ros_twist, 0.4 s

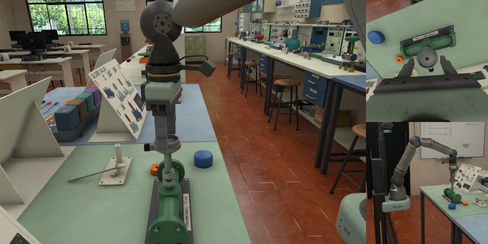R 530 -85 203, 0 0 -100, 19 98 0, 68. Camera 499 429 428, -1 -93 -36, -100 2 -2

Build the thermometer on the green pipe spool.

twist: {linear: {x: 0.001, y: 0.001, z: -0.007}, angular: {x: 0.00, y: 0.00, z: 0.00}}
gripper: {position: 0.068}
